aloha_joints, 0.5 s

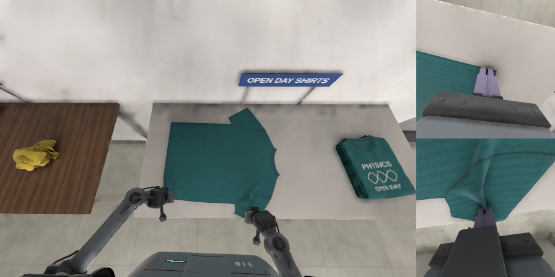R joints -50 14 -10 121 -4 -70 19, 122 -225 814, 0 0 -100, 3 -100 0, 4. L joints -23 33 -21 113 -59 -68 93, 197 220 814, 1 0 -100, -3 100 0, 4. Torso joints 571. Base. Head 2 69. Camera 216 2 1678, 36 1 -93, 3 -100 0
[-0.394, 0.576, -0.372, 1.980, -1.026, -1.179, 1.616, 0.04, -0.867, 0.242, -0.174, 2.111, -0.062, -1.219, 0.324, 0.05, 0.571, 0.000, 0.000, 0.000, 0.032, 1.200]

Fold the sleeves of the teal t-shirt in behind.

[-0.373, 0.601, -0.404, 1.973, -1.034, -1.161, 1.656, 0.00, -0.808, 0.429, -0.243, 2.101, -0.295, -1.202, 0.725, 0.07, 0.571, 0.000, 0.000, 0.000, 0.032, 1.200]
